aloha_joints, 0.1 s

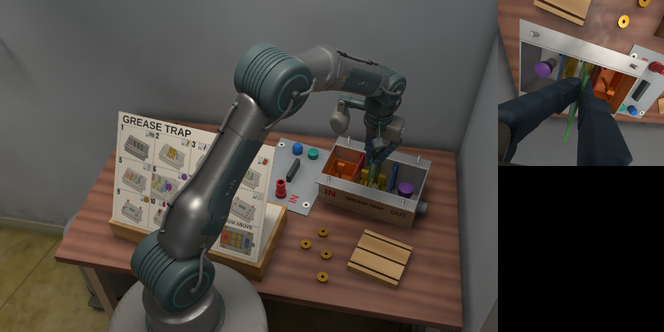R joints 61 36 89 2 52 -25, 331 -535 196, 4 -3 -100, 60 80 0, 2. Torso joints 248. Base. Camera -573 -78 1197, 69 -10 -72, -20 -98 -6
[1.068, 0.629, 1.558, 0.026, 0.910, -0.435, 0.03, 0.248, 0.000, 0.000, 0.000]

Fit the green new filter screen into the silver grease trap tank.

[1.056, 0.658, 1.516, 0.001, 0.956, -0.408, 0.00, 0.248, 0.000, 0.000, 0.000]
